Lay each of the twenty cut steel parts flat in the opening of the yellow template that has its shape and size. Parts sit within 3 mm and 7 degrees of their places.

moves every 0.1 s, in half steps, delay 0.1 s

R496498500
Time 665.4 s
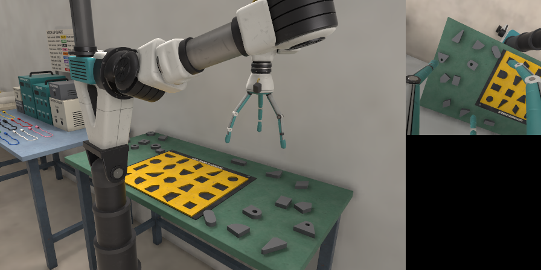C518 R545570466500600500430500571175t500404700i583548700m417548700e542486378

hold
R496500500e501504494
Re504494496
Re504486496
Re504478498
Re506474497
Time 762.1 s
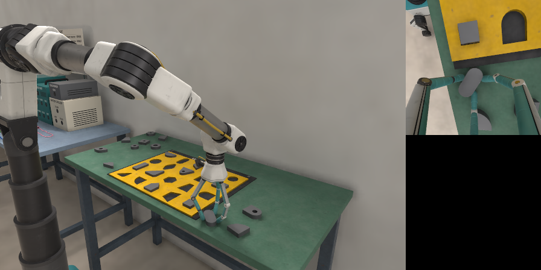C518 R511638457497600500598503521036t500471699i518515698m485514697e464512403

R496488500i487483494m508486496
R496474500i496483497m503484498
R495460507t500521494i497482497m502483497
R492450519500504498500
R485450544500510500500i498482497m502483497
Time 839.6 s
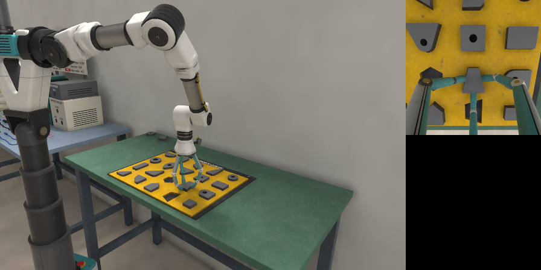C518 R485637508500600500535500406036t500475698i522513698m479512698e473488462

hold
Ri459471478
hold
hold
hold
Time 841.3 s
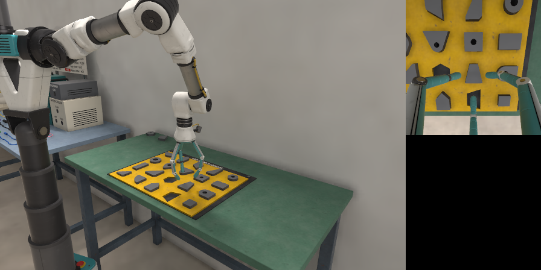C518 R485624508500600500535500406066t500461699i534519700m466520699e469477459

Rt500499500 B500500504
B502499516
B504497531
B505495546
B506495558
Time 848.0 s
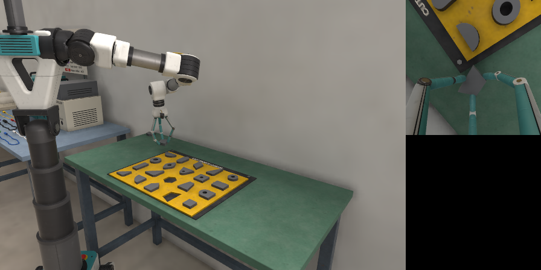C518 R448628612506600507403505522046t500474697i528515699m472514699e485515536

R519494343498506500500
R519494341498506500500
R519494343498508500500
R519496353
R516494370498506502500
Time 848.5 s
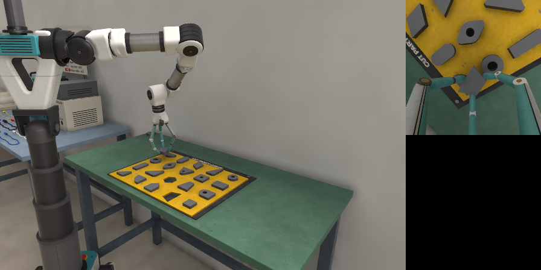C518 R453628580507599507404505527046t500474697i528515699m472514699e486489526

R511494400
R507494431i467486488m532486489
R502496462498502500500
hold
R497498492
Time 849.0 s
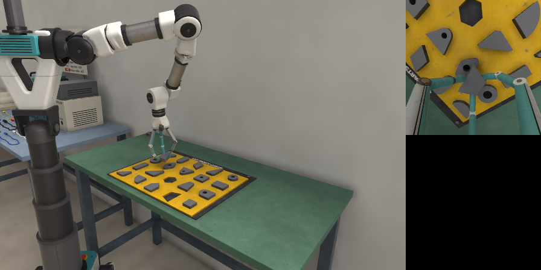C518 R455627563507600506405504529046t500475697i528515699m472514699e484480524

hold
hold
hold
Rt500516496m532487489
hold
hold
R496496500
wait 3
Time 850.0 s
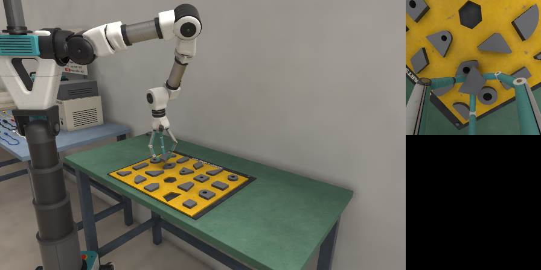C518 R455628563507600506405505530046t500475697i528515699m472514699e484480524

hold
B497499492
B491497477
B484494461
B479492448
B475491439
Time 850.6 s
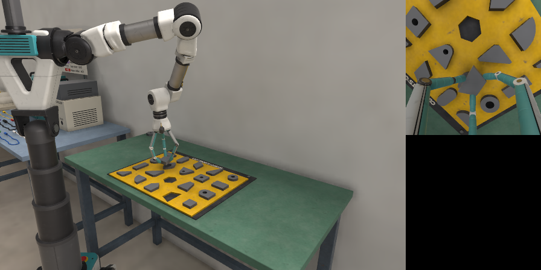C518 R462628544507600505408505540046t500475697i528515699m472514699e487480502

B472491433
Rt500515496i467486488m533487489 B472491432
B474492436
B477493445
B481494456
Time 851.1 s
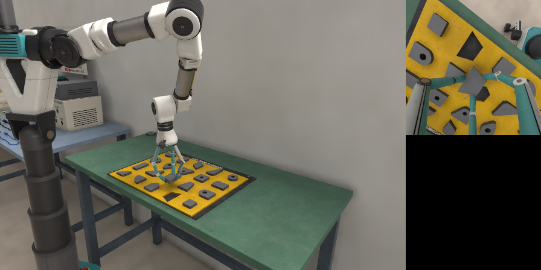C518 R471628499508600503420504560046t500474697i528515699m472514699e485480453

B488496471
B495498487
hold
hold
hold
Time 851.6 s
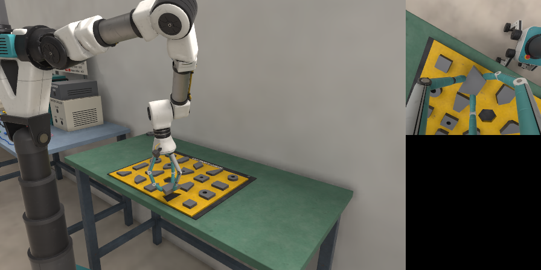C518 R471627490508600503424505565046t500474697i528515699m472514699e483480442

hold
R499510506500498500500i466487488m533488488
R501524512500496500500
R501534512
R499532506
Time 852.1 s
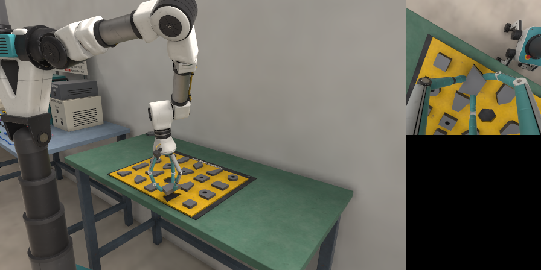C518 R472630491508600503423504564046t500475697i528515699m472515699e484484443

R496522502
hold
hold
hold
hold
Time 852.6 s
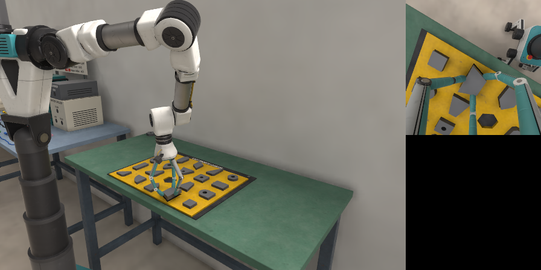C518 R472634492508600503423505563046t500475697i528515699m472515699e485488444

hold
R496496498
R496494496
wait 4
R496498498
R496500498
R496504496t500514497i465487488m534488489
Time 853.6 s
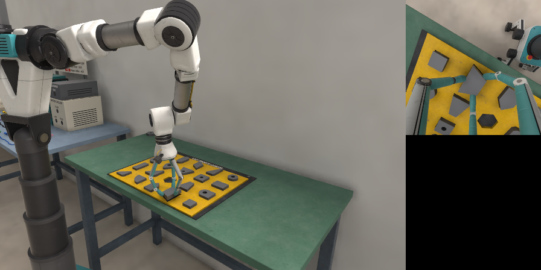C518 R472634491508600503423505563046t500475697i528515699m472515699e485487444

R496506498
R496508498
R496510498
R496510498
hold
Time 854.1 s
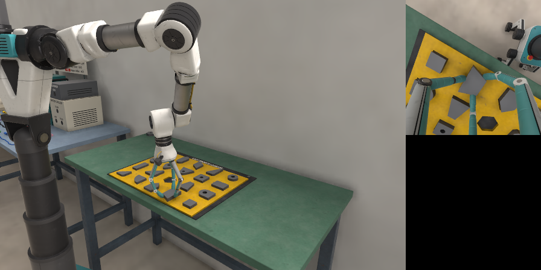C518 R471636491508600503423504563046t500474698i528515699m472514699e485489444

R498496498i467488489
R498494498
hold
hold
hold
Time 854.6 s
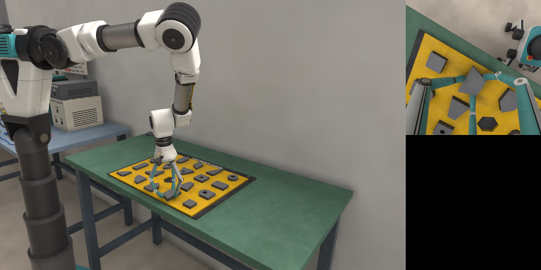C518 R471636491508600503423504563046t500474698i528515698m472514699e485489444

hold
R496496498t500509498i478492494m523493494
R496494498t500502500i495498499m505498499
R496488498t500499500i501500500m499500500
R496474498t500499500i501501500m499501500
R498444498497500508500t500498500i501501500m499501500
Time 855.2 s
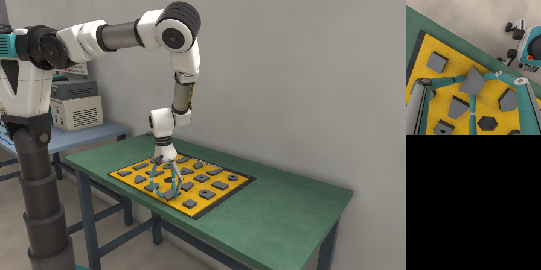C518 R471634491508600503423504563049t500473698i529516699m470515699e485487443

R500420500494500517500t500496500i502501500m498502500
R500430502t500489500i507504500m494504500
R498456504499500510500t500490501i505503501m495504500
Rt500492501
hold
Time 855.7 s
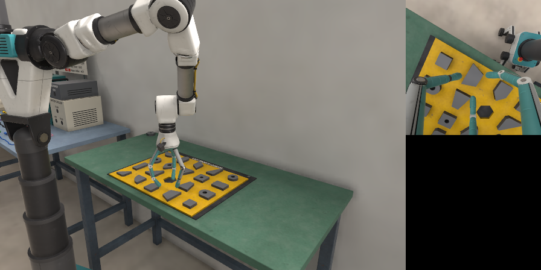C518 R471624491501600500423500563066t500461699i535520699m465519699e482476443

hold
hold
B501501504
B506502515
B512504530
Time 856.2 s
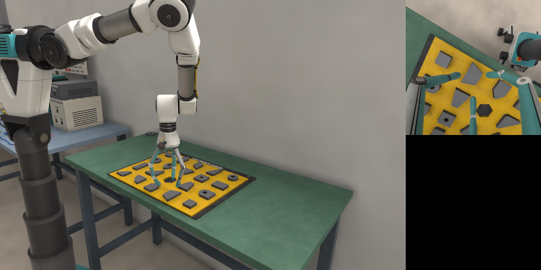C518 R471623494500600501421500562067t500460699i535520700m465520699e483476447

B518507544
B522509556
B525510565
B527511569
B527511568
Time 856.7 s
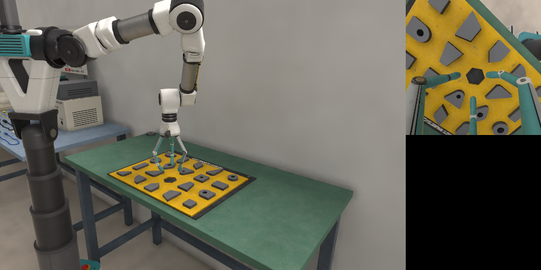C518 R466623534500600500410500543067t500460699i535520700m465520699e487476490

B524510563
B521508555
B517506543
B511504528
B505502513
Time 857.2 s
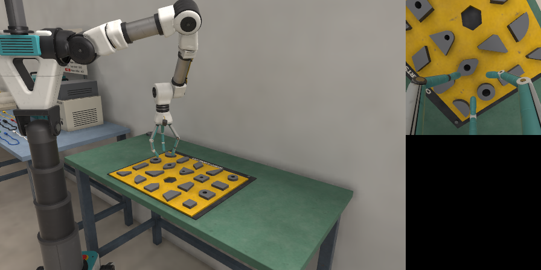C518 R454623568500600500403500526067t500460699i535520700m465520699e484476527

hold
hold
hold
hold
hold
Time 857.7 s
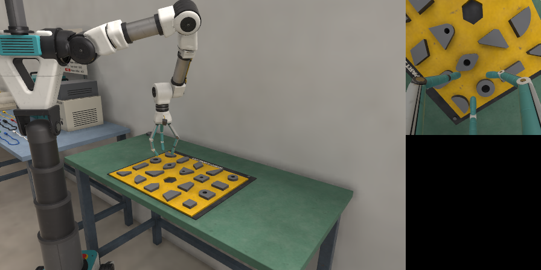C518 R455624568500600500403500525067t500460699i535520700m465520699e484476528

R496498498
hold
hold
R491500511500498498500t500494500i504503500m496503500
R485504528500494498500t500489500i509506500m491506500
R474508557500486498500t500485500i513508500m487508500
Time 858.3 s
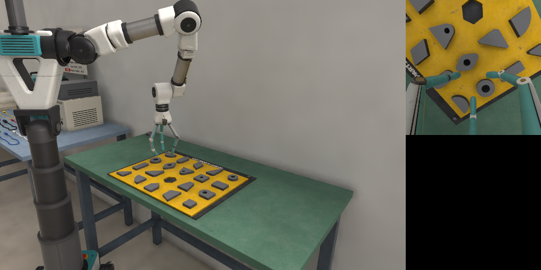C518 R454624568500600500403500525073t500456699i537521700m463521699e484478529

R463512586500480498500t500484500i515509500m485509500
R452512618500472498500t500483500i515509500m485509500
R444514637500468498500t500483500i515509500m485509500
R439512647500466498500t500484500i514508500m486508500
R438510651502466496500
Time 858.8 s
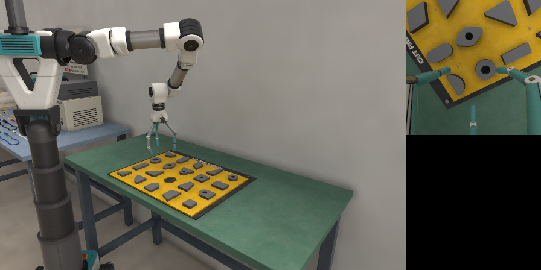C518 R445627593501600500400501505133t500426699i563537700m437537699e487502535

R438508653502466496500
R438508653502466496500
R438508653502466496500
R436508654502466496500e431618604
R436508652504464496500
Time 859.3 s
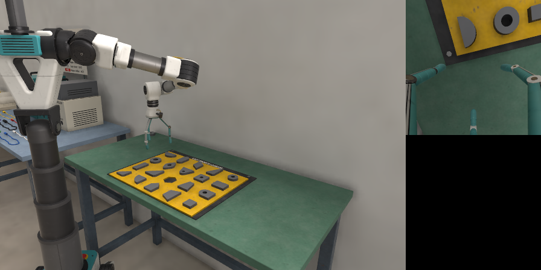C518 R433630625503600500402503481143t500422699i567539700m433539699e477535552

R436506652504464498500
R438506651504464498500
R438506651502466498500
R438506651504466496500
R437504649504466496500
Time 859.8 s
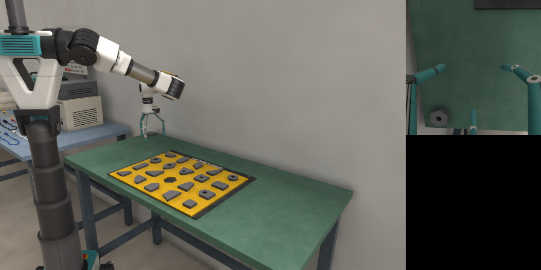C518 R420632657503600502410504457143t500422699i567539700m433539699e458548577

R444504639504468496500
R451502622504470498500
R462502593504478498500
R475500563504484498500
R485500534
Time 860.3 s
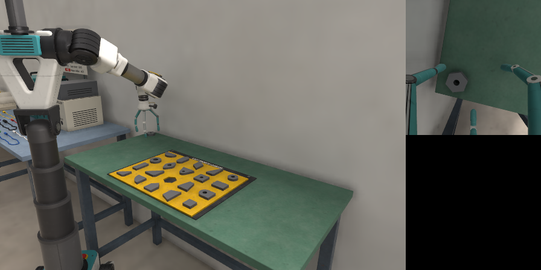C518 R410633681504600503420505440143t500422699i567539700m433539699e438547595

hold
hold
R500496498
hold
hold
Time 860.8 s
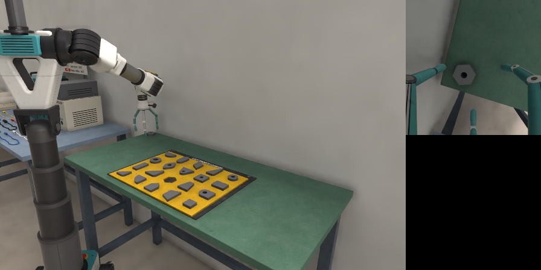C518 R410633683505600504421506439143t500422699i567539700m433539699e436547596

hold
hold
R500496498
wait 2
R502518496500492500500t500506500i496498500m505497500
R504534496500486500500t500512500i491495500m510494500
R503534494500486500500t500512500i491494500m511494500
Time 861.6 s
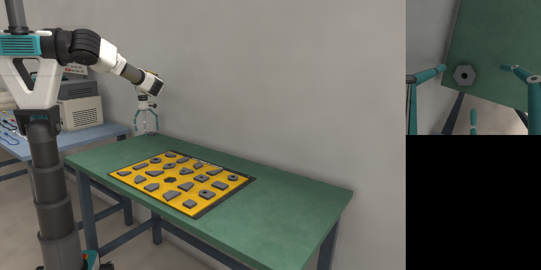C518 R410636683504600504423506436131t500428699i563537700m438536699e436548596

R500518496t500512500i491494500m511494500
Rt500512500i490494500m511494500
Rt500512500i490495500m511494500
Rt500512500i490495500m511494500
Rt500498500i490494500m510494500
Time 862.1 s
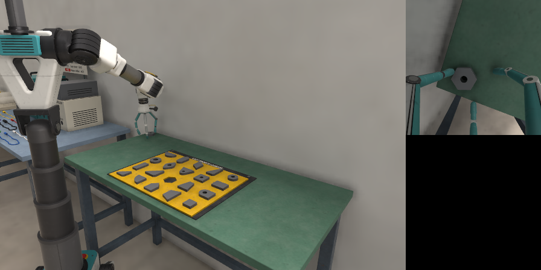C518 R411638683504600504425506434093t500447699i547528700m455526699e436548596

Ri490494500m510494500
Ri490494500m510494500
Ri490494500m510494500
Ri489494500m510494500
Ri489494500m510494500
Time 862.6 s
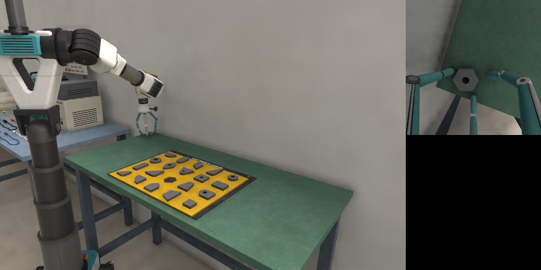C518 R411638683504600504425506434072t500442699i531518700m471517699e436548596

Ri490495500m504497500
Ri495497500m504498500
Rt500504500i497498499m503498499
Rt500512499i490494496m512493496
Rt500505500i499499500m500499500
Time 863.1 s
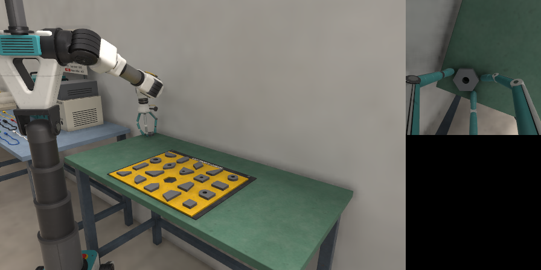C518 R411638683504600504425506434052t500447699i520512698m481511698e435548596

Rt500506500i502501501
Rt500507500i495497499m505497499
Rt500517498i483490494m518490494
R498494496t500523496i473484489m527485489
R498480496m525485490
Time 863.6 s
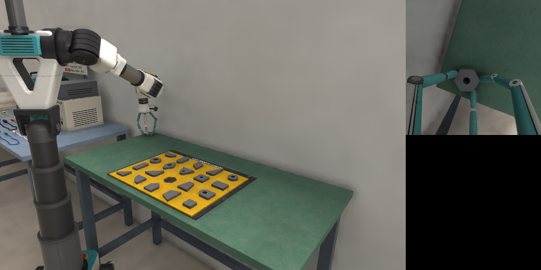C518 R411638683504600504425506434046t500453699i518511698m482511698e436548596

R499464494t500521497
R502450486500502500500
R507446471502508500500t500522497i488482493m511488495
R516450440500516500500i489481493m510488495
R524458409500524500500i490479493m510487495
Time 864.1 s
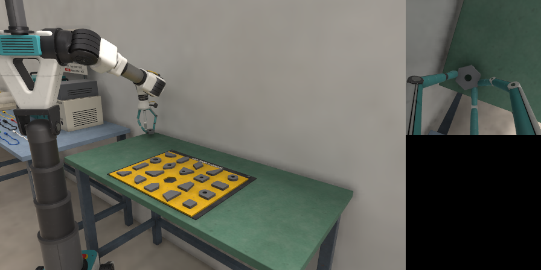C518 R412631679504600505423506437036t500454699i509512697m491508696e442547592

R531470380500532500500
R537482359500538500500t500521497i491478493m510487495
R540492347498542500500
R542494345498544500500i491478493m508488496
R542496345498544500500
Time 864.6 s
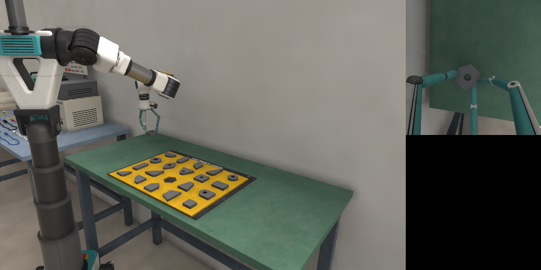C518 R420627652506600504409507459036t500452699i511510697m491506696e462545573

R542496345498544500500i491478493m506489496
R542496343498544500500
R542496343498544502500i492477493m504489496
R542494343498544502500
R540494345498542500500i492477493m504490497
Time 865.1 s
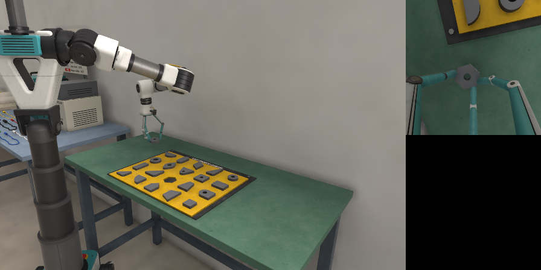C518 R430627620506600503401506489036t500451699i512508697m491504696e479533550

R540496345498542500500
R540496345498542500500
R542496345498544500500m503492497
R540494345498544500500
R537494357498540500500
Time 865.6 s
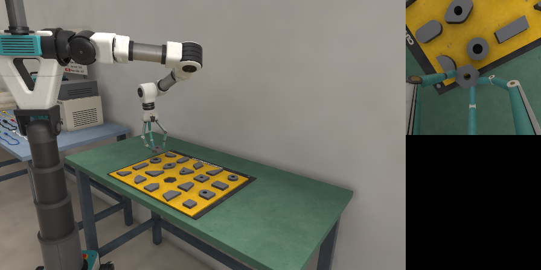C518 R440628585506600501403506523037t500451699i513508697m490503696e487505536

R533494372498536500500
R524496401498528500500
R517496430498518500500i490478492m503492498
R508496461498510500500
hold
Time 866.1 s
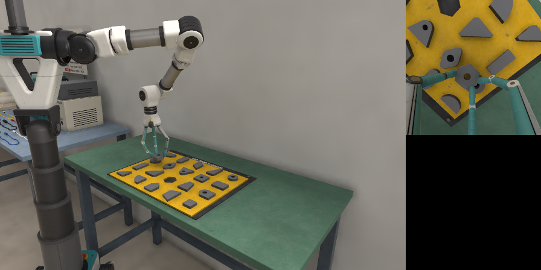C518 R445627568506600499408506538037t500451699i513509697m489503696e486488532

hold
R498496496498500500500
hold
hold
Rt500524496m503494498
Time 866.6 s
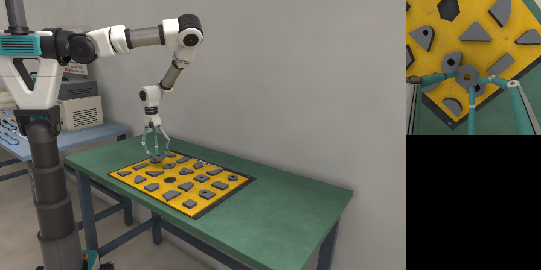C518 R445627568506600498408506538037t500451699i513509697m489503696e486488532

hold
hold
hold
R496498498
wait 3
B500500499
Rm502494499 B498498490
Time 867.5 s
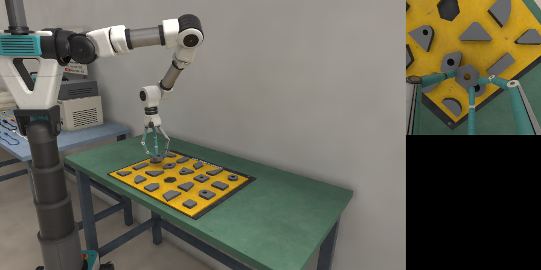C518 R445627568506600498408506538037t500451699i513509697m489503696e486488532

B495496474
B493493457
B491491445
B489490439
B489490440
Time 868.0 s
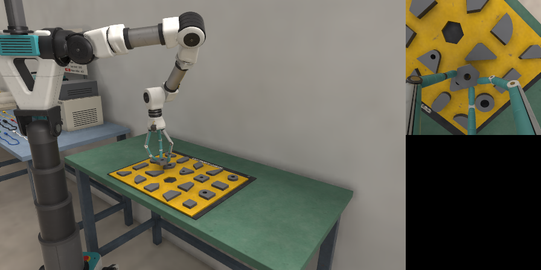C518 R455628549505600497414506551038t500451699i513509697m488502697e491488504

B490492447
B493494460
R492494503500500498500i489477492m504495499 B496497478
hold
hold
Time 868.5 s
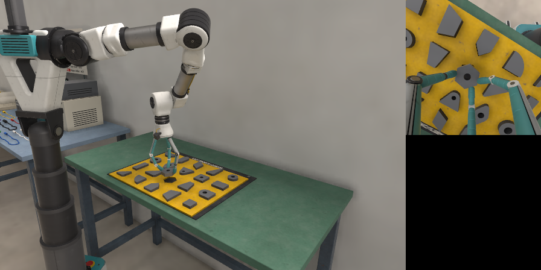C518 R463628528505600497423506563038t500451699i513509698m488502697e492488482

hold
hold
hold
hold
R502496500501506506500
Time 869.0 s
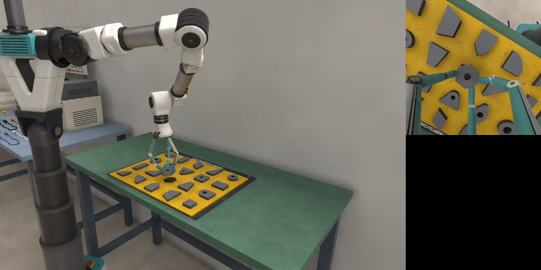C518 R462627529505600497423506563038t500451699i513509698m488502697e492488483

R506496501501516512500
R515500504501532512500i489477491m504496498
R521504508501544508500
R519514508500542504500
R513522505500532502500
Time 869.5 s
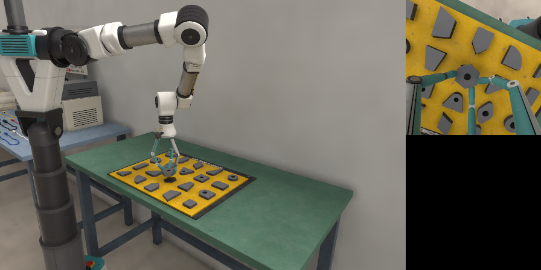C518 R465629530498600497437501578038t500451699i513509698m488502697e491486482

R504528502500520500500
R500528500
R498520500
hold
hold
